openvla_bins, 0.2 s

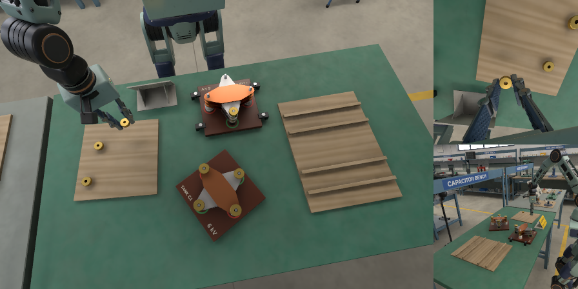R -279 -71 581, 3 33 94, -85 51 -15, 26. Base. Camera 602, -3 -33 -94

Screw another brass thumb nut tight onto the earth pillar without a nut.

135 114 99 127 106 62 0 128 128 128
